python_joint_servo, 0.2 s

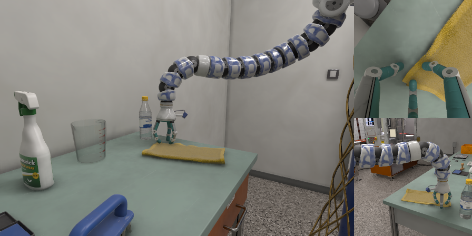R joints 46 20 -26 6 -20 -31 -64, 863 -273 874, 3 6 -100, 44 89 7, 45, tips 0 -31 146, 26 15 146, -26 15 146. Torso joints 671. Camera 1005 624 1156, -21 -96 -19, -98 21 0
arm.servo_j([0.803, 0.350, -0.451, 0.113, -0.345, -0.546, -1.122])
arm.gripper.move(0.045)
arm.move_thumb(0.000, -0.031, 0.146)
arm.move_index(0.026, 0.015, 0.146)
arm.move_middle(-0.026, 0.015, 0.146)
torso.move(0.671)

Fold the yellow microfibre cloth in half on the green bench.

arm.servo_j([0.802, 0.349, -0.452, 0.113, -0.348, -0.546, -1.119])
arm.gripper.move(0.037)
arm.move_thumb(0.000, -0.027, 0.146)
arm.move_index(0.022, 0.013, 0.146)
arm.move_middle(-0.022, 0.013, 0.146)
